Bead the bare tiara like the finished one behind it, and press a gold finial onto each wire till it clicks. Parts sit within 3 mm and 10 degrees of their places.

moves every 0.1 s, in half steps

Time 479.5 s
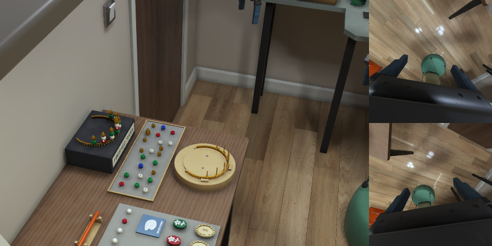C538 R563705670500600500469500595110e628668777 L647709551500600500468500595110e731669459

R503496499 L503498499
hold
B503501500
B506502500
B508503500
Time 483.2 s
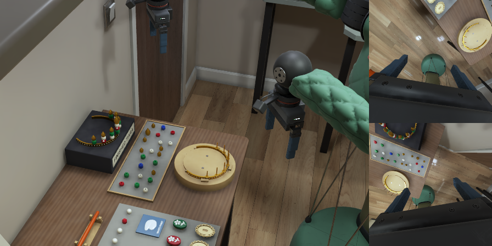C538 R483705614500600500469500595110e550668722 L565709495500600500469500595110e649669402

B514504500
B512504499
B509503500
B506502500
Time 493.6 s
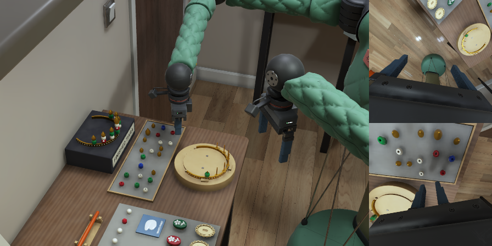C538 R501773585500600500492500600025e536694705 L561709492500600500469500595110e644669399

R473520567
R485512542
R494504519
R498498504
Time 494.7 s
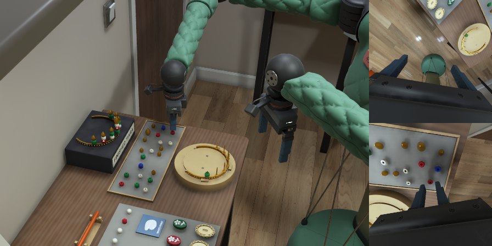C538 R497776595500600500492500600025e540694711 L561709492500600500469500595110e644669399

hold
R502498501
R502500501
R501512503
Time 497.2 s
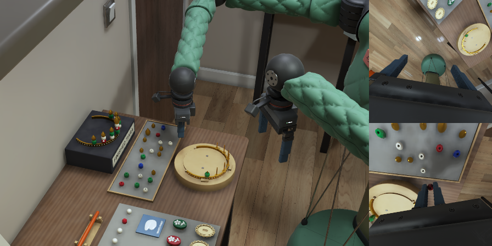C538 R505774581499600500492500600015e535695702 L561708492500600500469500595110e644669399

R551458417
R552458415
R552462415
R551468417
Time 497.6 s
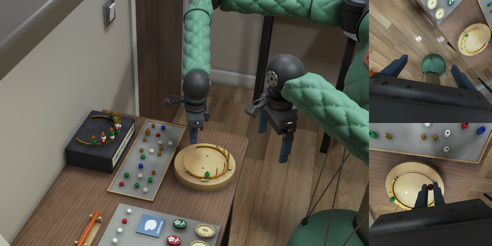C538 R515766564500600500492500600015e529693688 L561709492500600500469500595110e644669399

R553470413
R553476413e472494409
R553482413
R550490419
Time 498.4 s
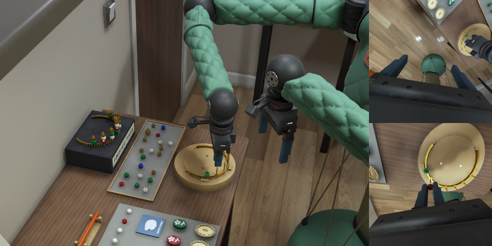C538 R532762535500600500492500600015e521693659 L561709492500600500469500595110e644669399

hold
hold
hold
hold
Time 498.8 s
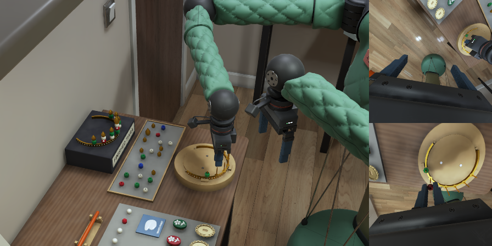C538 R532762534500600500492500600015e521693659 L561709492500600500469500595110e644669399

R499498502
hold
hold
hold
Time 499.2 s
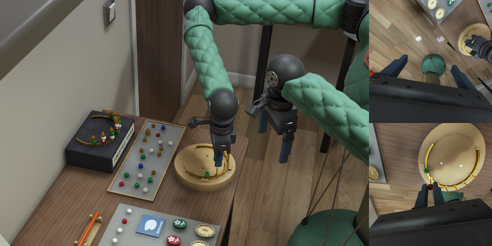C538 R532762534500600500492500600015e521693659 L561709492500600500469500595110e644669399

R503506503
R502516505
R502522505
R501520503
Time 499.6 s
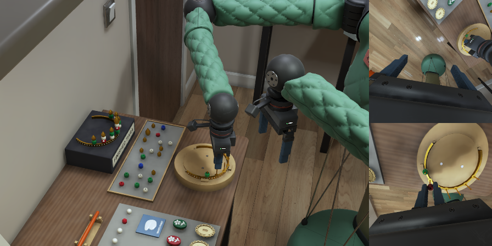C538 R532766535500600500492500600015e521695660 L561709492500600500469500595110e644669399

R502522501
R502526501
R501528503
R501526503
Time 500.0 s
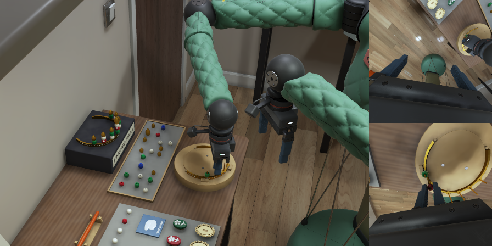C538 R532772535500600500492500600015e521698659 L561709492500600500469500595110e644669399

R501520503
R501512503
hold
hold
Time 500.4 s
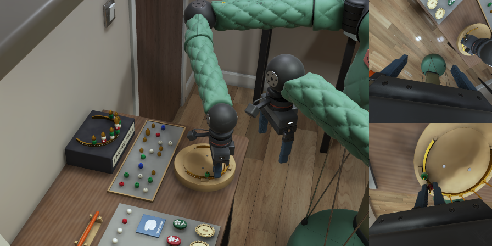C538 R532774535500600500492500600015e522700659 L561709492500600500469500595110e644669399

hold
R501498503500500500510
hold
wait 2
R502484501
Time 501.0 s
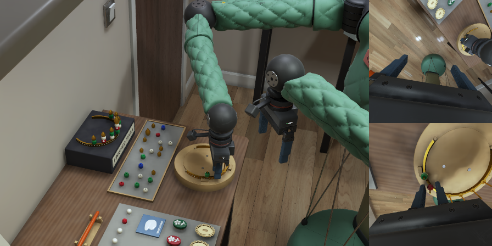C538 R532775535500600500492500600025e522700659 L561709492500600500469500595110e644669399

R502460501
R493442506500502500500
R481440516500504500500
R459452531500506500500
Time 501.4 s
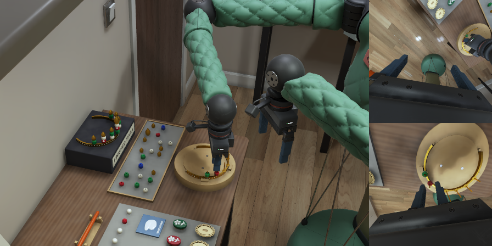C538 R530765536500600500494500600025e521695661 L561709492500600500469500595110e644669399

R433474548500510500500
R418496559500512500500e509496547
R410508563500512500500e510500545
R413514560500512500500e511506543
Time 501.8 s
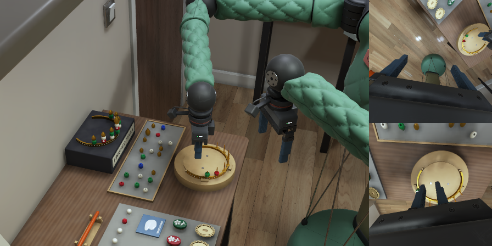C538 R515763546500600500501500600025e523692671 L561709492500600500469500595110e644669399

R413520560500512500500e510512534
R413522560500514500500
R415526560499512502500
R415530560499512502500
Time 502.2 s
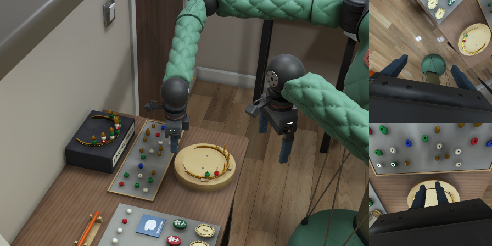C538 R496768558500600500510500600025e526694680 L561709492500600500469500595110e644669399

R420532558500512500500
R428530550500510500500
R443524539499508502500
R463516526501506503500
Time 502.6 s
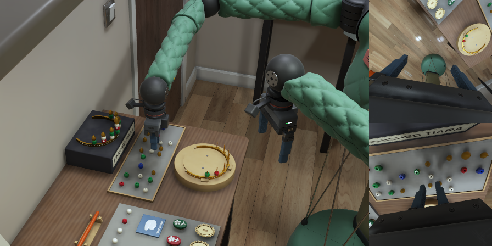C538 R481775568501600500517500599025e528697685 L561709492500600500469500595110e644669399

R487506512
hold
hold
hold
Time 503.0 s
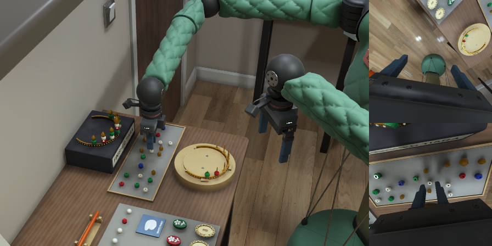C538 R479776570500600500518500598025e528697685 L561709492500600500469500595110e644669399

hold
R502512501
R500526500
R502534501
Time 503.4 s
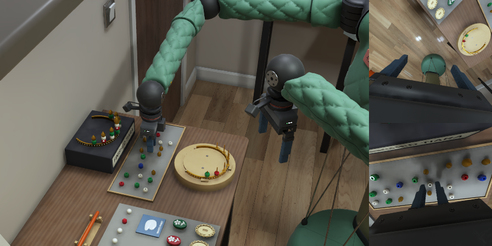C538 R479780569500600500518500598025e528699684 L561709492500600500469500595110e644669399

R502528501
R502518501
R502506501
hold
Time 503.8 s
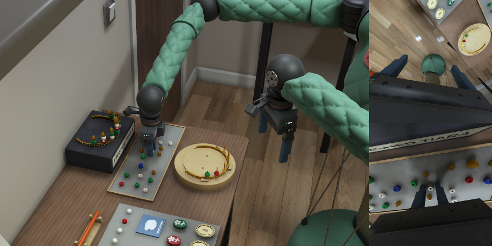C538 R479783569500600500518500598025e528701684 L561709492500600500469500595110e644669399

R502496501498500499494
R501496503
R501498503500500500500
hold
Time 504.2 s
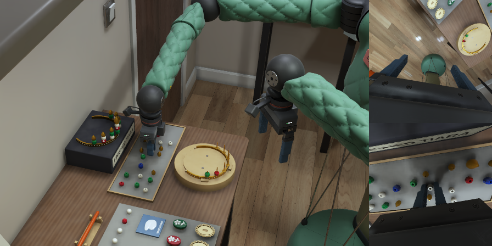C538 R479784569500600500518500598019e528701684 L561709492500600500469500595110e644669399

R502496501500500500494
hold
R502496501500500500495
hold
R502494501500500500495
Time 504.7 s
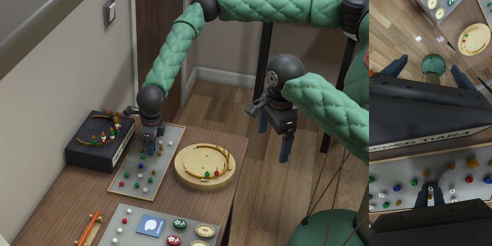C538 R479783569500600500518500598014e528701684 L561709492500600500469500595110e644669399

R501474503
R504452500e496482494
R519436490e493472491
R537436478
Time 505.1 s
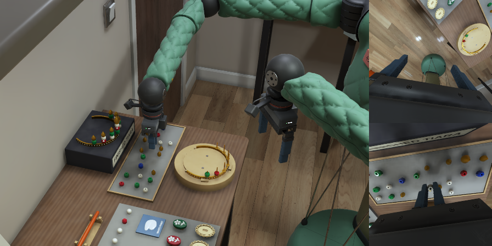C538 R481774568500600500518500598014e527697684 L561709492500600500469500595110e644669399

R557442465500502500500
R573450452
R585460446500502500500
R585466444
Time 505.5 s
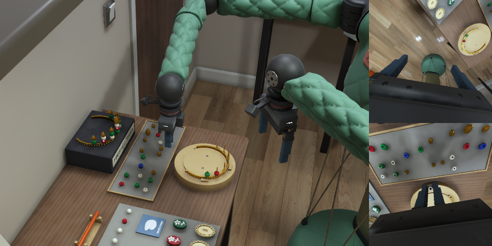C538 R496765558500600500520500598014e526693681 L561709492500600500469500595110e644669399

R587470445500502500500
R590474444
R590480444500502500500
R590486444e486498445
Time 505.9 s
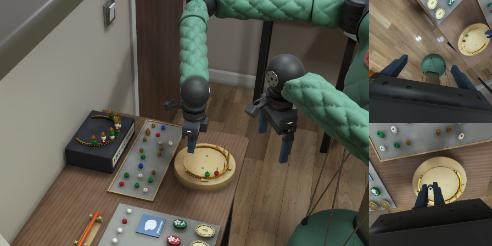C538 R514761546499600500521500598014e523692673 L561709492500600500469500595110e644669399

R587494445499502497500
R584500448499502497500
R571506458
R554510468500502500500
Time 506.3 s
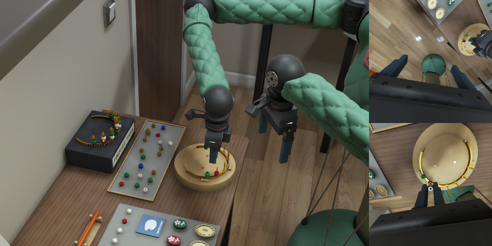C538 R530761536500600500522500598014e521693662 L561709492500600500469500595110e644669399

R528506485
hold
hold
hold
